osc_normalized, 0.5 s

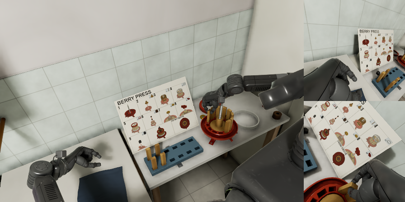R 496 -245 133, -1 -1 -100, 94 35 -1, 1, tips 15 35 124, 16 57 126, 7 45 63, -10 43 56, -22 42 51. L 520 358 191, -29 -69 -67, -92 38 0, 11, tips 15 -28 124, 15 -66 126, 6 -43 74, -10 -40 66, -22 -39 59. Base. Camera -66 387 883, 69 -37 -62, -54 -83 -10

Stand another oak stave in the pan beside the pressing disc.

[0.001, -0.001, 0.049, 0.000, 0.000, 0.000, 0.88, -0.009, -0.116, 0.028, -0.018, 0.121, 0.037, 0.000, 0.000, 0.000, 0.000, 0.000, 0.000, 0.000, 0.000, 0.000, -0.002, 0.001, 0.001, 0.000, 0.000, 0.000, 0.75, 0.000, 0.000, 0.000, 0.000, 0.000, 0.000, 0.000, 0.000, 0.000, 0.000, 0.000, 0.000, 0.000, 0.000, 0.000, 0.000, 0.000, 0.000]
